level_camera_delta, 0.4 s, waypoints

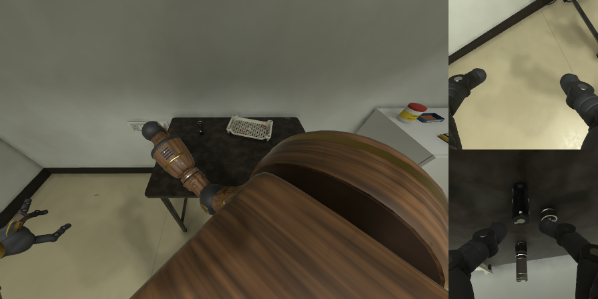R -235 591 551, 16 88 44, -94 0 33, 32, tips 0 -26 145, 23 100 131, 0 24 147, -23 100 131. L -617 585 189, -1 68 73, 83 42 -37, 76, tips 0 48 145, 23 -102 130, 0 -46 147, -23 -102 130. Camera 671, 0 74 68, 100 0 0

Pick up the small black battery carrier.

R506533512500500500501t500500501i500503497m500500500r500503497 L500500500500500500501t500500500i500501500m500500500r500501500
